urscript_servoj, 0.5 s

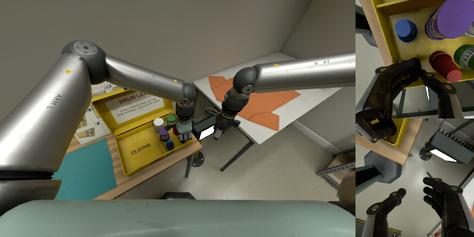R joints 116 41 -123 124 -66 7 -160, 439 -201 134, 1 1 -100, 86 -50 0, 37, tips 0 -28 145, 23 26 147, 0 26 147, -23 26 147. L joints 102 2 -118 96 -62 9 18, 466 -30 62, -1 0 -100, 97 26 -1, 17, tips 0 17 145, 23 -11 145, 0 -17 147, -23 -11 145. Torso joints 780. Base. Head 0 52. Camera 131 -1 649, 61 0 -79, 0 -100 0
servoj([2.0270, 0.7154, -2.1487, 2.1701, -1.1568, 0.1236, -2.7992]) # right
rq_move(181) # right
set_thumb([0.000, -0.028, 0.145]) # right
set_index([0.023, 0.026, 0.147]) # right
set_middle([0.000, 0.026, 0.147]) # right
set_ring([-0.023, 0.026, 0.147]) # right
servoj([1.7719, 0.0436, -2.0509, 1.6820, -1.0790, 0.1510, 0.3157]) # left
rq_move(221) # left
set_thumb([0.000, 0.017, 0.145]) # left
set_index([0.023, -0.011, 0.145]) # left
set_middle([0.000, -0.017, 0.147]) # left
set_ring([-0.023, -0.011, 0.145]) # left
set_torso([0.780])
set_base([0.000, 0.000, 0.0000])
set_head([0.0017, 0.9065])

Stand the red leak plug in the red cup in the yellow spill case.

servoj([2.0152, 0.7092, -2.1242, 2.1583, -1.1729, 0.1301, -2.6083]) # right
rq_move(180) # right
set_thumb([0.000, -0.029, 0.145]) # right
set_index([0.023, 0.026, 0.146]) # right
servoj([1.7733, 0.0464, -2.0501, 1.6853, -1.0798, 0.1508, 0.3159]) # left
rq_move(218) # left
set_thumb([0.000, 0.018, 0.145]) # left
set_index([0.023, -0.010, 0.145]) # left
set_middle([0.000, -0.019, 0.147]) # left
set_base([0.000, 0.000, -0.0002])
